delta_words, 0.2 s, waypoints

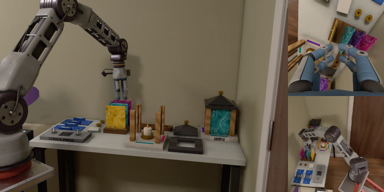R -111 285 1338, 7 100 -2, -22 3 97, 13, tips 18 -15 147, 18 14 146, -18 15 147, -18 -14 147. Base. Camera 470, 0 20 98, 100 -1 0

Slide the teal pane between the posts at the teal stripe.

R left 14 down 10 away 27 tipnear 1 cw 16 tipleft 3 open 1t500500500i500501501m500500500r500500500 B500500500
